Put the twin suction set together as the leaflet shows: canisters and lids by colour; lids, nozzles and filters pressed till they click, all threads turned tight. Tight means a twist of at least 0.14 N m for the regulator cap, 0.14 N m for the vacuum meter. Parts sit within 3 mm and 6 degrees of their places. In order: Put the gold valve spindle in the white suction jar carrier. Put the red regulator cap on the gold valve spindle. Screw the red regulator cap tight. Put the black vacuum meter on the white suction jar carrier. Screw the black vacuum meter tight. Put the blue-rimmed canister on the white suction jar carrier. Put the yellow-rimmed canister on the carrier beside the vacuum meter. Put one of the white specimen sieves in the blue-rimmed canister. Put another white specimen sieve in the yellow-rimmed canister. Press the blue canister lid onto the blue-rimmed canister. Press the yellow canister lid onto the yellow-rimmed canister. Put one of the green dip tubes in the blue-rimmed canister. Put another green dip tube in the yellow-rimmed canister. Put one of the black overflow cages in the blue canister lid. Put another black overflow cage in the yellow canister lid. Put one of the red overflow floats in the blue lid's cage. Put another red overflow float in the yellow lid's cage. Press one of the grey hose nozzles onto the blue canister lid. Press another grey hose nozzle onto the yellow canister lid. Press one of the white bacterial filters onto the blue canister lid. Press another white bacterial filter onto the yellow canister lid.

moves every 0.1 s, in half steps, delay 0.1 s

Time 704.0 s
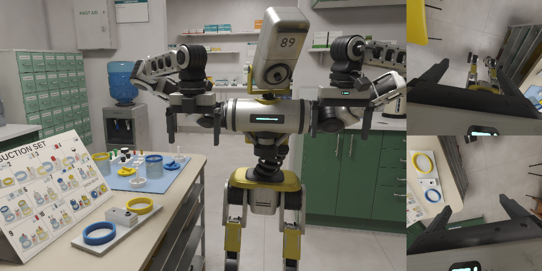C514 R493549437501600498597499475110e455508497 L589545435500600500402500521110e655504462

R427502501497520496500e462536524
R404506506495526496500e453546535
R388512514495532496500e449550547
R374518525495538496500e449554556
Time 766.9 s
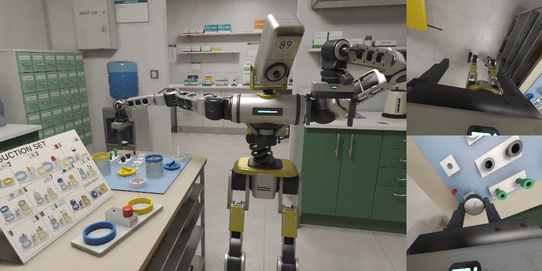C514 R394603629500600501453501412042e465538623 L598545472500600500402500520110e664504499

R523476394498504499500
R524486392498506499500
R522492391498506499500
R522496391498504499500
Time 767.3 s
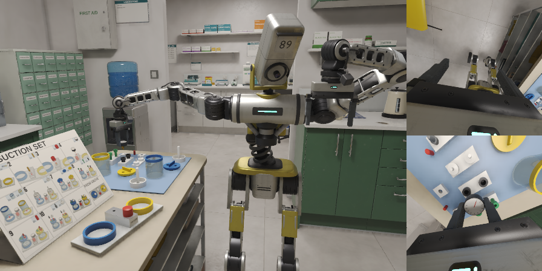C514 R399599607500600500450500413042e468533624 L598545472500600500402500520110e664504499

R522498391498504499500e486496487
R522498391500506500500
R523498389500506500500
R523498389500504500500
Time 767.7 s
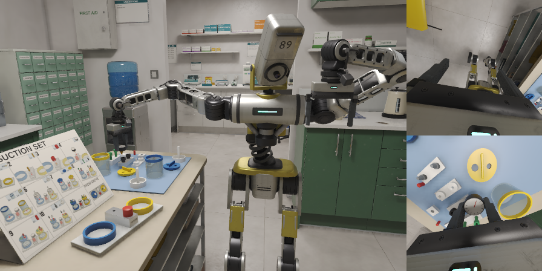C514 R404599583500600501447500415042e464531620 L598545472500600500402500520110e664504499

R522498391498504499500
R523498394498506499500e466508464
R524498392e462514458
R522496391500504500500e462516454
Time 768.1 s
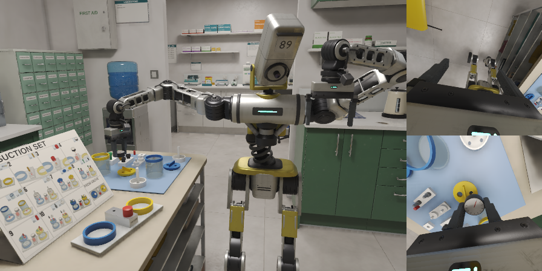C514 R409598557500600500444500417042e457532612 L598545472500600500402500520110e664504499

R522496391500506500500
R522498391
R522498391499504502500
R522498391499506502500
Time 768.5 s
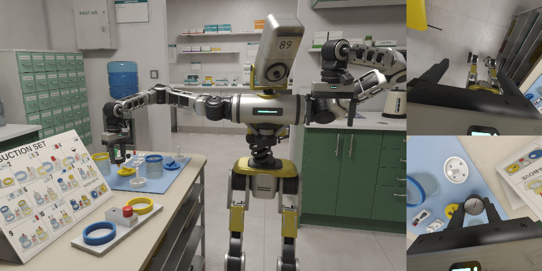C514 R414598534500600500441500419042e448536599 L598545472500600500402500520110e664504499

R522496391500506500500
R524498392498504499500
R524498392498504499500
R522496391500504500500
